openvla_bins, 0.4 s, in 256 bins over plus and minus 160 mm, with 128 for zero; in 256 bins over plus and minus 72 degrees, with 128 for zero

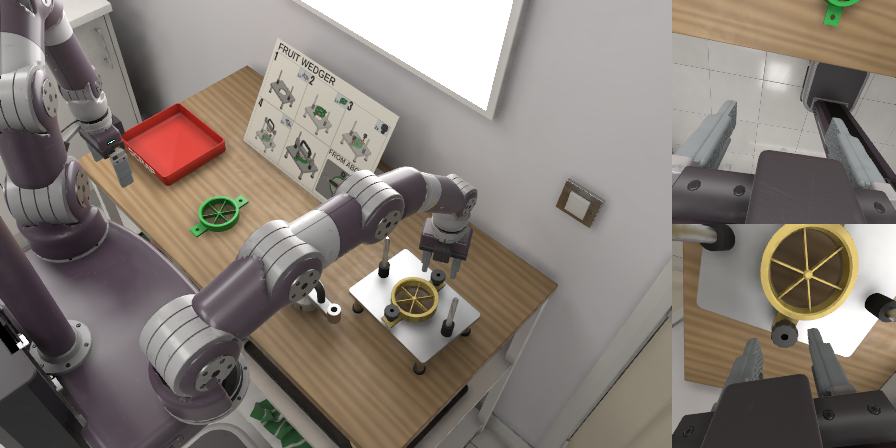R 217 90 1321, 1 63 77, -95 -23 20, 48. L -476 -122 1346, -1 62 78, 70 56 -44, 94. Base. Camera 2129, 0 -63 -78

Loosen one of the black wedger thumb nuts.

128 141 146 129 128 128 132 128 128 128 128 128 128 255 128 128 128
